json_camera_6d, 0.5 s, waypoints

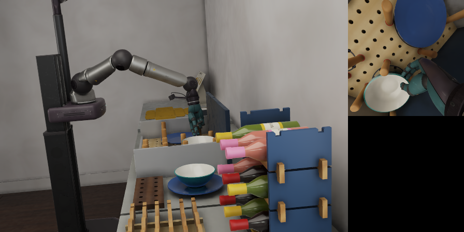R 107 76 1789, 17 80 -58, 6 58 81, 17, tips 14 31 124, 24 63 125, 5 62 125, -10 40 59, -21 39 55. Base. Camera 556, -8 -98 -19
{"arm": {"position": [0.107, 0.076, 1.789], "rotation": [-0.984, 0.171, -0.048, 0.061, 0.580, 0.812], "gripper": 0.017, "thumb": [0.014, 0.031, 0.124], "index": [0.024, 0.063, 0.125], "middle": [0.005, 0.062, 0.125], "ring": [-0.010, 0.040, 0.059], "little": [-0.021, 0.039, 0.055]}, "base": [0.000, 0.000, 0.000]}

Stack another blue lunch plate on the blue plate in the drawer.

{"arm": {"position": [0.102, 0.024, 1.783], "rotation": [-0.984, 0.170, -0.047, 0.061, 0.580, 0.813], "gripper": 0.015, "thumb": [0.014, 0.032, 0.124], "index": [0.024, 0.062, 0.125], "middle": [0.006, 0.062, 0.126], "ring": [-0.010, 0.041, 0.065], "little": [-0.021, 0.039, 0.060]}, "base": [0.000, 0.000, 0.000]}
